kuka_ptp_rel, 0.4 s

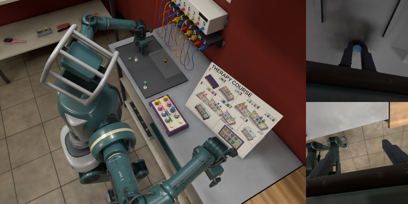R joints 18 117 -7 109 119 -92 14, 321 -453 1048, 0 0 -100, 0 -100 0, 110. L joints 101 67 -117 82 -83 75 -166, 473 462 825, 0 0 -100, 2 -100 0, 19. Torso joints 319. Base. Camera 20 -622 1937, 25 50 -83, 89 -45 0

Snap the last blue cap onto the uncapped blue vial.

R: PTP_REL {A1 0.06, A2 -0.07, A3 -0.14, A4 0.06, A5 -0.09, A6 0.08, A7 0.01}
L: PTP_REL {A1 4.55, A2 0.42, A3 -0.63, A4 2.53, A5 0.24, A6 3.49, A7 1.91}
L: GRIP(9.2)
